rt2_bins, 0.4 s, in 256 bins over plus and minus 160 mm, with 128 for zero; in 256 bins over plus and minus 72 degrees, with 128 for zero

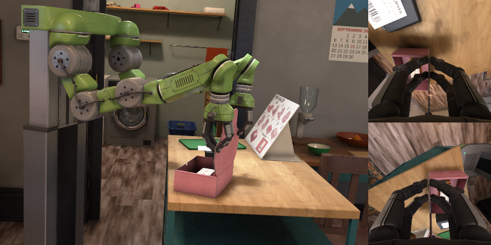R 615 -149 1038, -1 14 -99, -100 1 1, 0, tips 18 -9 146, 18 5 147, -18 7 146, -18 -7 146. L 615 135 1038, -2 -14 -99, 100 -1 -1, 0, tips 18 6 147, 18 -9 146, -18 -7 147, -18 7 147. Base. Camera 976 -1470 1364, -34 92 -18, 93 35 6

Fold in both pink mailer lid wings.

0 117 130 128 128 127 95 255 128 128 128 128 128 128 128 128 128 128 128 128 118 125 128 128 127 162 255 128 128 128 128 128 128 128 128 128 128 128 128 128 128 128
